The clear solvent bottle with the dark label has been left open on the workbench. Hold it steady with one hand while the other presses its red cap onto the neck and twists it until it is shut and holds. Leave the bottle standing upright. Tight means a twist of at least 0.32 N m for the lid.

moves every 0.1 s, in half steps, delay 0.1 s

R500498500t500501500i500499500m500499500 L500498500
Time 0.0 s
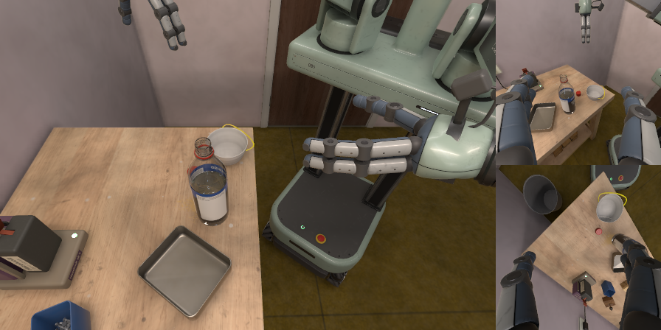C551 R458558385499600500580500440126t500425646i512574647m488574647e478508395 L536556314422526557561509579126t500575645i512426647m488426647e595544301

R502508496t500512500i500488500m500488500 L496510504500496500500
R502524490 L488526508502490500500
R506548482t500510499i500490499m500490499 L478552516504482500500
R508568474t500507499i500490499m500490499 L470576522504476498500
R512580468500502500500t500506500i500489500m500489500 L466592528504472498500
R516586464t500506500i500488500m500488500 L464600530504470498500
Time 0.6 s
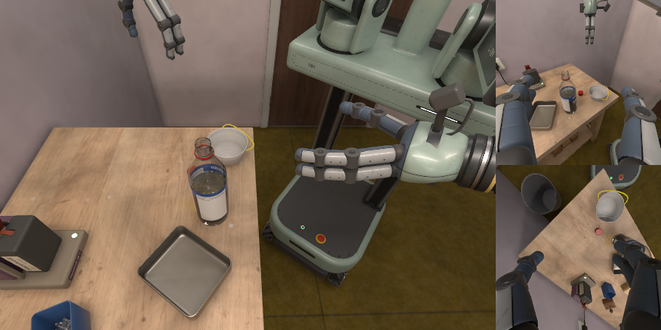C551 R458564382499600500580500440103t500439645i512559647m488559647e479513393 L533563316418526551555508583126t500575645i512426647m488426647e595550307

R520588460t500506500i500488500m500488500 L462604532504468498500
R522588458t500507500i500489500m500489500 L460604532506468498500
R522588458t500508500i500495500m500495500 L458602532506468498500
R524586458500502500500t500509500i500496500m500496500 L456600530504470498500
R524586460t500509500 L454594528504470498500
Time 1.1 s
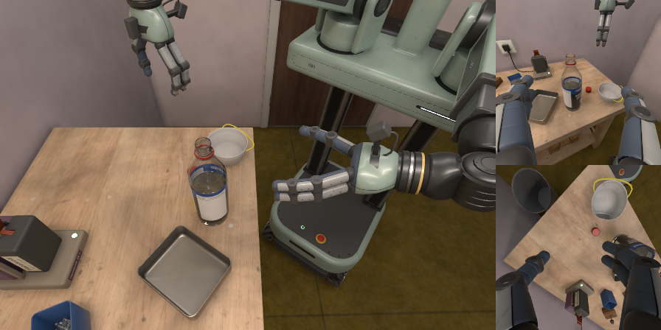C551 R462582374500600500580500440077t500449646i512543647m488543647e482528387 L525583322409525534536504593126t500575645i512426647m488426647e594567322

R526586460t500501500i500496500m500496500 L456584524504470496500
R526588462t500508499i500490499m500490499 L460566520504472496500
R524588462t500502500i500498500m500498500 L468550514504474498500
R524590464t500512499i500494500m500494500 L478532510502482498500
R522590468t500499500i500505500m500505500
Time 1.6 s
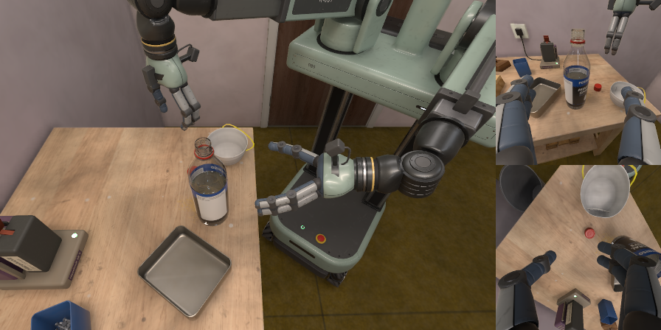C551 R466600367500600500579500439060t500459645i512536646m488536646e486543381 L516599326405526516517501599126t500575645i512426647m488426647e591579335

R522592470500502500500t500498500i500505500m500505500
R518592474 L498500500500498500500
R516588478
R512582482
R508568488498502500500
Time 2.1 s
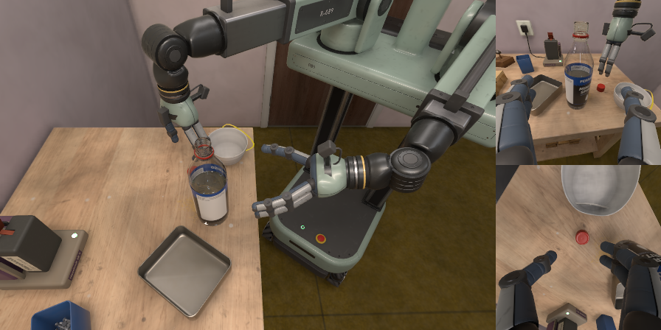C551 R470619361500600501579501438065t500458645i512541646m488541646e490558376 L515602327404526512512500599126t500575645i512426647m488426647e590580337

R506552492
R504534496
hold
hold
hold
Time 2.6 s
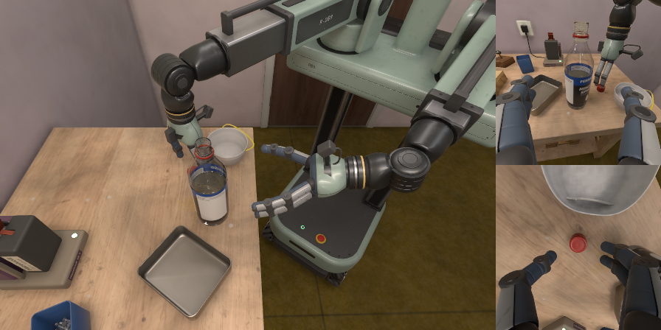C551 R471629359500600500578500438065t500458645i512541646m488541646e490567375 L515602327404526512512500599126t500575645i512426647m488426647e590580338

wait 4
R500496498
hold
hold
hold
R500502500t500501500i500499500m500499500 Lt500499500i500501500m500501500
R500518502t500505500i500495500m500495500 Lt500497501i500503501m500503501
R500538504 Lt500489504i500508503m500508503
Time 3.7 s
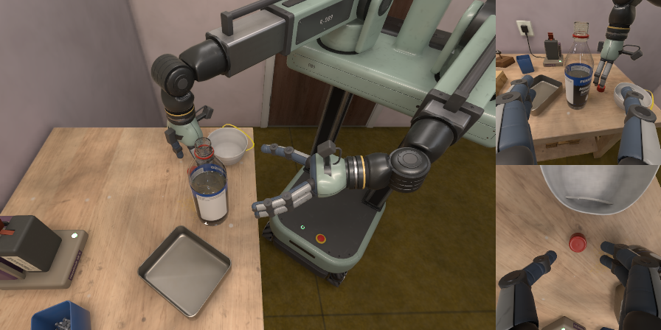C551 R471629359500600500578500438065t500458645i512541646m488541646e490567375 L515602327404526512512500599126t500575646i512426647m488426647e590580337

R500548504t500505500i500495500m500495500 Lt500496501i500503501m500503501
R500548504t500505500i500495500m500495500 Lt500490503i500508502m500508502
R500538502t500505500i500495500m500495500 Lt500486503i500511503m500511503
R500528500t500505500i500495500m500495500 Lt500506497i500496498m500496498
R500516500t500505500i500495500m500495500
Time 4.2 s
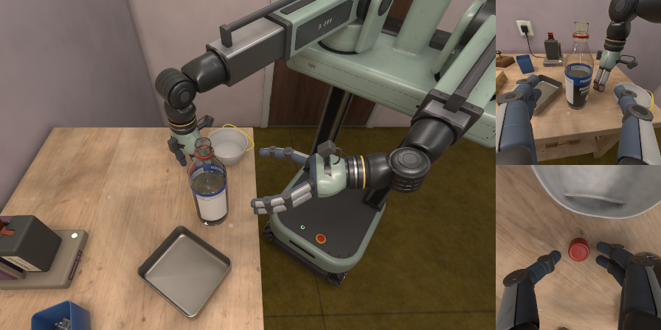C551 R471637359500600500578500438051t500466645i512534646m488534646e490573375 L515602327404526512512500599109t500562649i512436649m488436649e590580337

Rt500505500i500495500m500495500 Lt500512496
Rt500505500i500495500m500495500
Rt500505500i500495500m500495500
Rt500505500i500495500m500495500
Rt500505500i500495500m500495500
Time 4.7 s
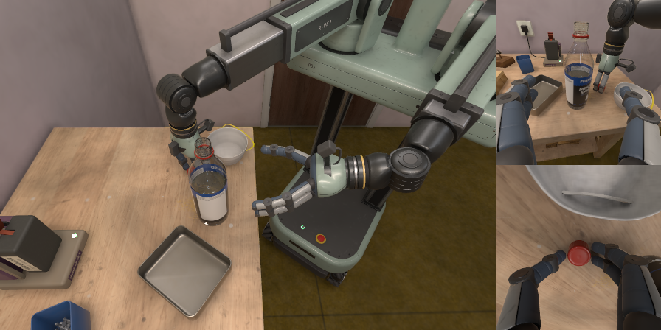C551 R471640359500600500578500438036t500473645i512527646m488527646e490575375 L515602327404526512512500599126t500573646i512429647m488429647e590580337

Rt500505500i500495500m500495500
Rt500502500i500495500m500495500
Ri500499500m500499500
Rt500510497i500493498m500494498
R502484500500496500500t500519493i500487496m500488496 L496502500t500494500i500505500m500505500
R502458498500490502500t500524489i500482493m500483493 L490508502
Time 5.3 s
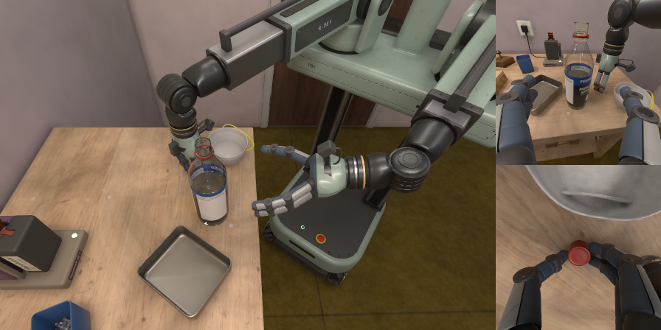C551 R471639359500600500578500438027t500478646i512522647m488522646e490575375 L515602327404526512512500599126t500573646i512429647m488429647e590580337

R502420498498482504500t500523490m500483494 L478520504i500505500m500505500
R504386496498476506500i500481493m500482493 L464532504t500497500i500504500m500504500
R506366496498472506500m500482494 L450544506i500504500m500504500
R506358494498470506500 L438554508t500498500i500504500m500504500
R506358492496468506500 L428558508t500497500i500504500m500504500
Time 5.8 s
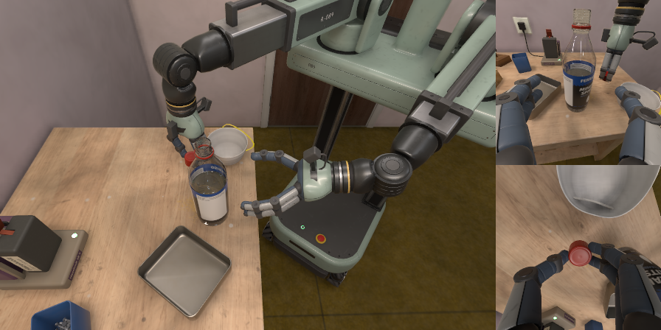C551 R471621359497600498586502449025t500479645i512522646m488521646e492563376 L509607328404526512513500599111t500565646i512437647m488437647e585584337

R508362490496468506500 L420558510t500497500i500504500m500504500
R510368486496468506500 L420552510t500497500i500504500m500504500
R512376482496470506500 L424544510t500497500i500504500m500504500
R516384478496470506500 L434534510t500497500i500504500m500504500
R520392472498470506500 L448524506t500497500i500504500m500504500
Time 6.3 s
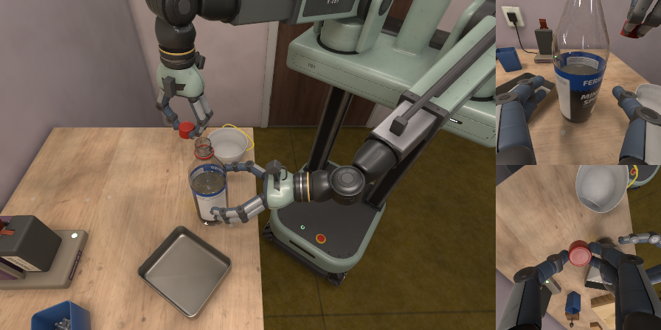C551 R473595356493600495595505468025t500479645i512522646m488521646e495541376 L493618330404526512512500599101t500561646i512443647m488443647e572593337

R524402464498468506500 L464514504t500502500i500504500m500504500
R530414454498468508500 Li500504500m500504500
R534428448496468508500 Li500504500m500504500
R538444442496470506500 Li500505500m500505500
R540460438496470506500 Li500505500m500505500
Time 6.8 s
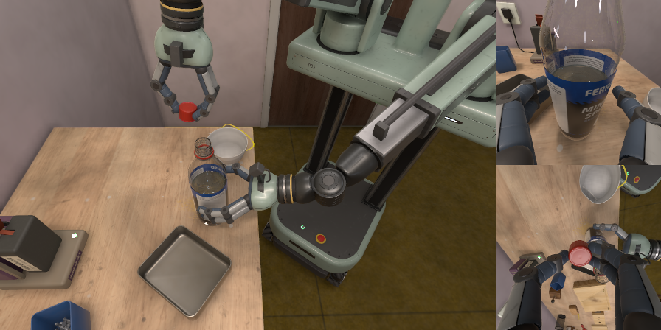C551 R478577348490599491599509490025t500479645i512522646m488521646e500525371 L487621331404526512512500599096t500562646i512448647m488448647e565596337

R540474436496470506500 Li500505500m500505500
R538486440496468506500 Li500505500m500505500
R534494448496468506500 Li500505500m500505500
R528498458496470506500 Li500505500m500505500
R520500470496476506500 Li500505500m500505500
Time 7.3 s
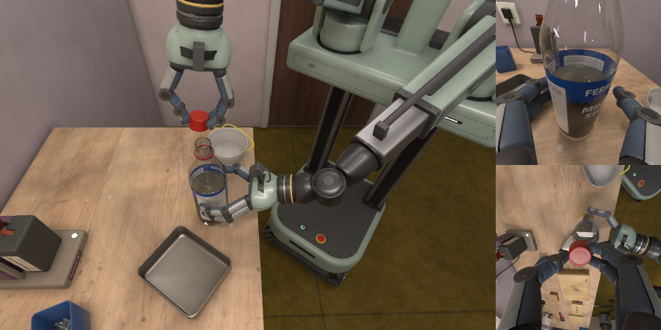C551 R485573336488598486599513511025t500479645i512522646m488521646e507521363 L487621330404526512512500599090t500562646i512455647m488456647e565596337

R514502480496482504500 Lt500498500i500500499m500501500
R508500490 Lt500487500i500504500m500504500
R504500496 Lt500478500i500511499m500510499
Lt500471498i500518498m500517497
Lt500477498i500517498m500517498
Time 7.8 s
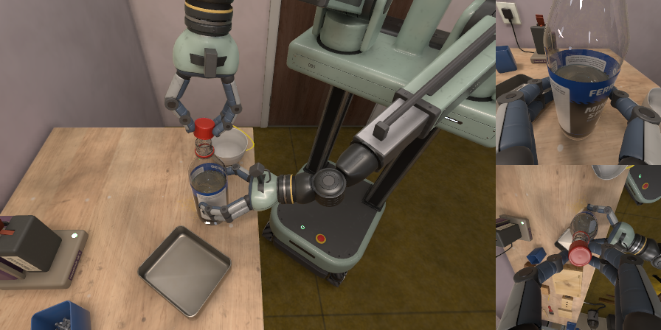C551 R487573332488598483597516520025t500479645i512522646m488521646e509522361 L487621330404526512512500599071t500548646i512460646m488461646e565596337

Lt500475496i500521496m500521496
R500500500 Li500522496m500522496
R500510500 Lt500475496i500522496
R498522500 Li500522496
R498524500
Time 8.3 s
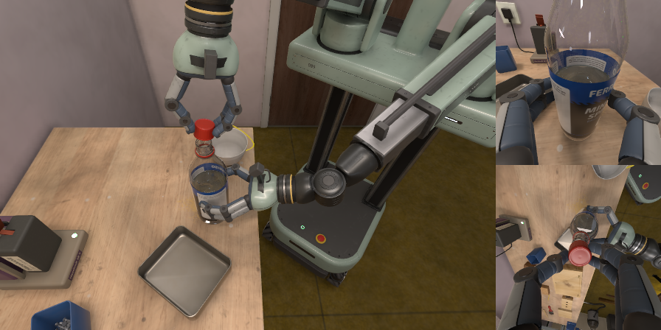C551 R487574332488598483597516520025t500479645i512522646m488521646e509522361 L487621330404526512512500599067t500546646i512461646m488462646e565596337

R498520500
R496510496
R496504494502500500500
R494502492508500496500
R496502492516500488500
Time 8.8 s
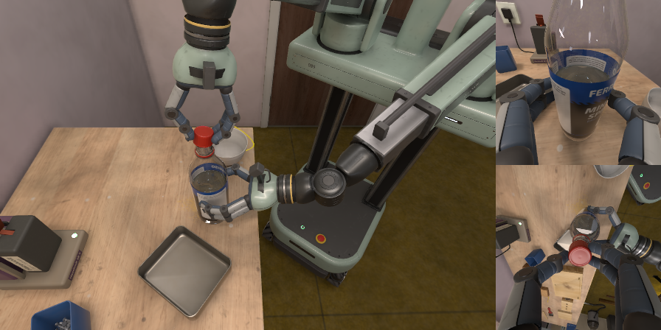C551 R486578332488598484597516520025t500479645i512522646m488521646e509525361 L487621330404526512512500599067t500546646i512461646m488462646e565596337

R496506492524500482500
R496508492528500478500
R496506494524500484500
R498504498514500490500
hold
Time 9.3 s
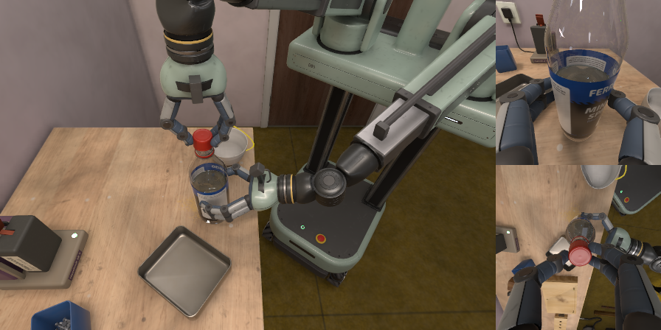C551 R486579331499600499598501521025t500479645i512522646m488521646e502525351 L487621330404526512512500599067t500546646i512461646m488462646e565596337

hold
R500498500
hold
R500502500t500529486i500474489m500476490
R500510500t500530485i500473489m500474489
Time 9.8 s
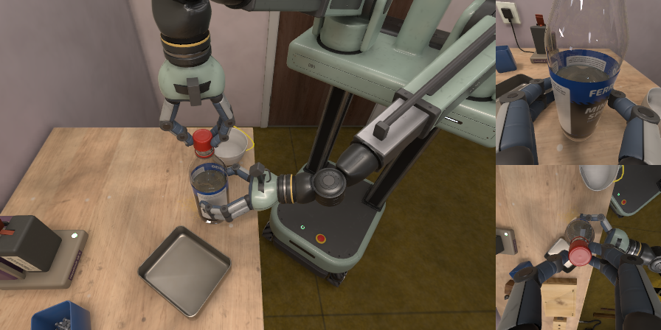C551 R486579331500600500598500521025t500479645i512522646m488521646e501525350 L487621330404526512512500599067t500546646i512462646m488462646e565596337

R500516500
R500518500t500531484
R500514500500514500500
R500508500500540500500
R500504500500576500500
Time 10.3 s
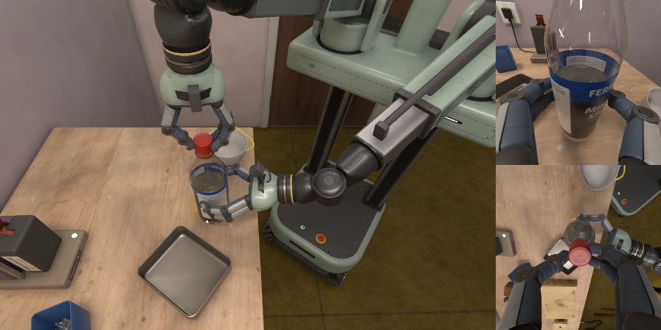C551 R486582331500600500598500518024t500479645i512522646m488521646e501527350 L487621330404526512512500599066t500546646i512461646m488462646e565596337

R498504500500610500500
R498504502500632500500 L500498500500500500500
R500504502500644500500
R500504502500650500500
R502504502500652500500
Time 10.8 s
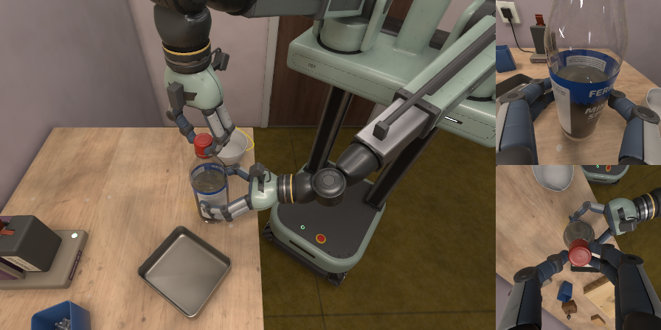C551 R486582331500600500583500444024t500479645i512522646m488521646e500527350 L487621331404526512513500599066t500546646i512462646m488462646e565596337

R502504500500652500500
R502504500500652500500
R502504500500650500500
R502504500500650500500
R504504498500652500500
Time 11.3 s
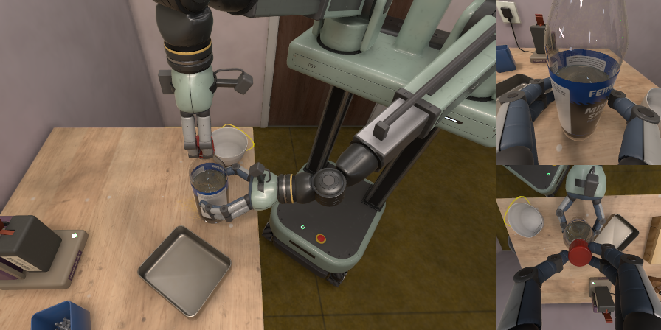C551 R486582332500600500495500400024t500479645i512522646m488521646e501528351 L487621331404526512513499599066t500546645i512462646m488462646e565596337

R504504498500652500500
R504504498500652500500
R502504498500652498500
R502504496500652498500
R502504496500652498500
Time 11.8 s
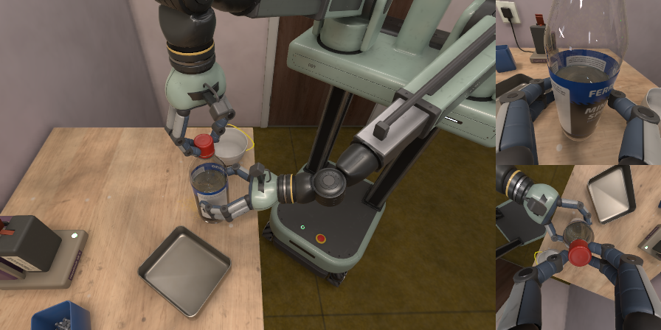C551 R487582332500600500412500453024t500479645i512522646m488521646e502528351 L487621331404526512513499599066t500546645i512461646m488462646e565596337

R502504496500652500500
R502504496500652500500
R500504496500650500500
R500504494500650500500
R498504494500650498500
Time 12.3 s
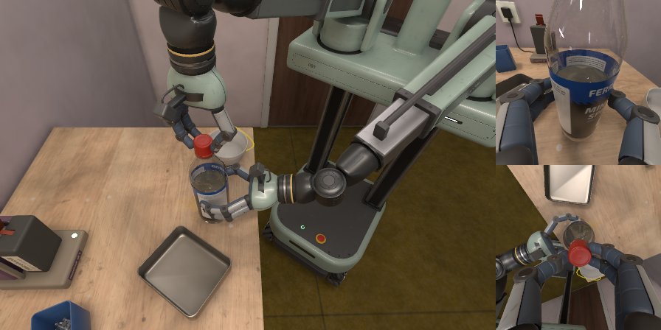C551 R487583331500600500414500551024t500479645i512522646m488521646e502528350 L487621331404526512513499599066t500546645i512461646m488462646e565596337

R498504496500652498500
R498504496500638500500
R498504498500612500500
R500502498500576500500
R500502498498542500500
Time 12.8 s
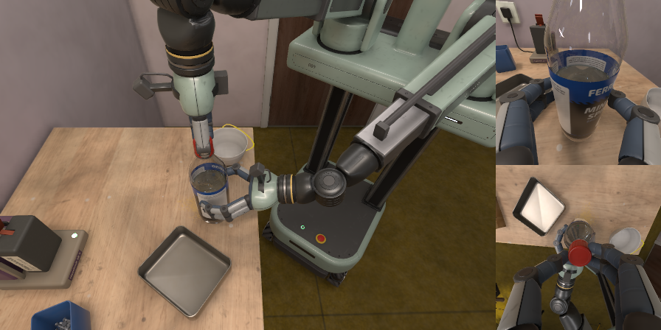C551 R487583331500600501488499599024t500480645i512522646m488521646e501528350 L487621331404526513513500599066t500545645i512461646m488462646e565596337

R500502498498520500500
hold
hold
hold
R500500498500492500500t500524490i500479492m500480493 Lt500482498i500517497m500517497
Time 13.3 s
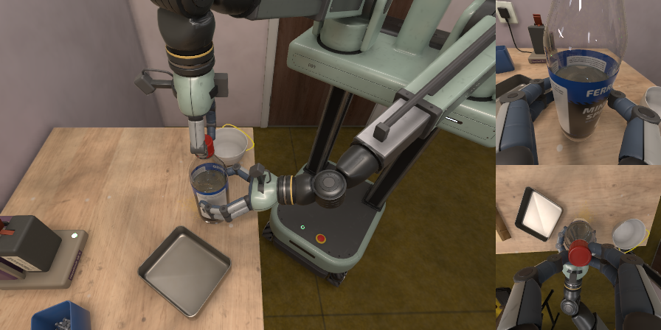C551 R487583331500600500498500600024t500479645i512522646m488521646e501528350 L487621331404526514515500599066t500545645i512461647m488462647e565596336

R500496498500482500500t500508497i500493498m500493498 Lt500494500i500506500m500506500
R500490500498480500500t500499500i500501500m500501500 L502498500t500501500i500499500m500499500
R502480502494488502500t500497500i500503500m500503500 L506496500t500503500i500497500m500497500
R506464506490496506500t500496500i500505500m500505500 L520492498t500504500i500495500m500495500
R510448512484500512500t500483500i500517500m500517500 L538488496t500516500i500481499m500480499
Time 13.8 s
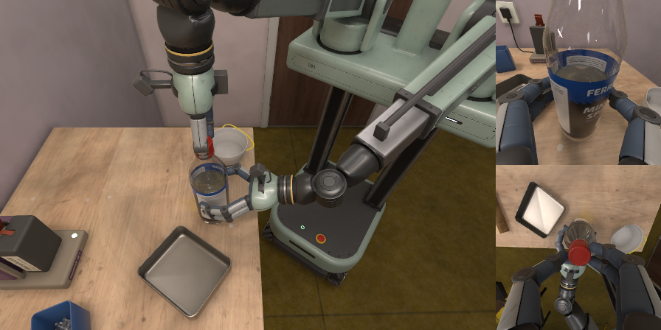C551 R487581331499600499488501599031t500476645i512524646m488524646e502527350 L488621330404526513513500599073t500548645i512458647m488459647e565596337

R518440522478502516500t500482500i500516500m500518500 L562478494t500518500i500481500
R526440534474502520500t500487500i500512500m500512500 L582472492t500513499i500487499m500486499
R532448542472500522500 L594462490t500501500m500495500
R534458546472500522500i500501500 L598458490i500499500
R532472540476500518500 L586458490
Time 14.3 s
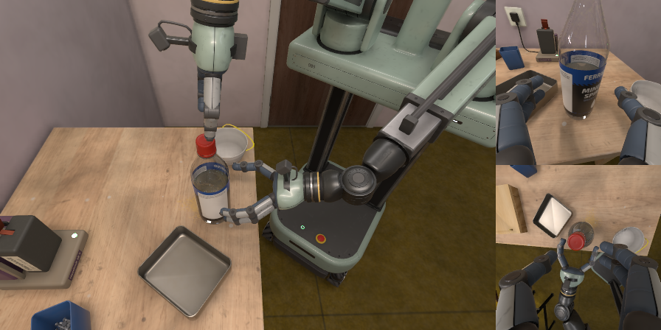C551 R490571336487598483488515598063t500459645i512540647m488540646e511520362 L501616329404526512512500599106t500563645i512440646m488440646e576593337

R526482534480500514500 L570464492t500498500
L544476494t500499500
R508496510 L522486498
R502498504498500502500
hold
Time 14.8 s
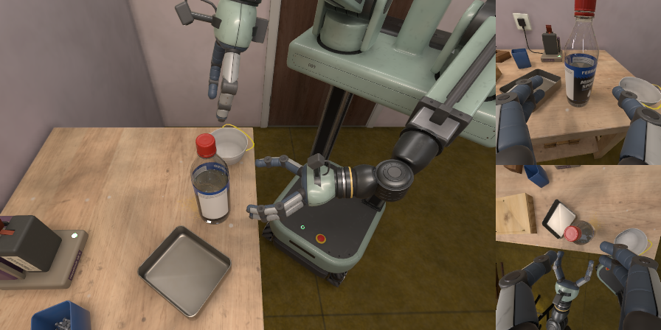C551 R494568341480594473486524596063t500459645i512540647m488540646e521520375 L513610327404526512512500599104t500561645i512440647m488440647e587587337

hold
hold
hold
hold
hold
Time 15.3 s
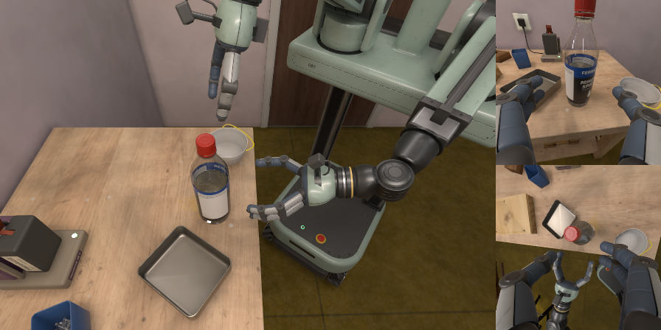C551 R494568341479594473486525596063t500459645i512540647m488540646e521520375 L513610327404526512512500599104t500561645i512440647m488440647e588587337

hold
hold
hold
hold
hold
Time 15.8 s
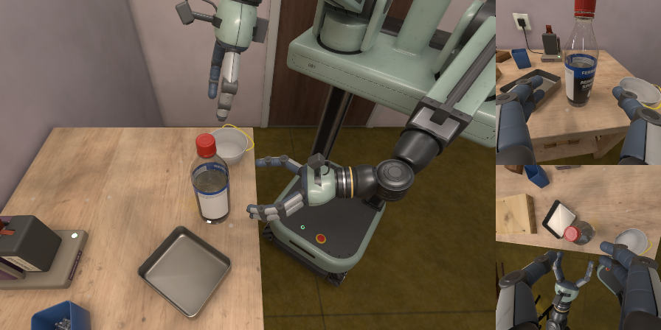C551 R494568341479594473486524596063t500459645i512540647m488540646e521520375 L513610327404526512512500599104t500561645i512440647m488440647e587587337

done
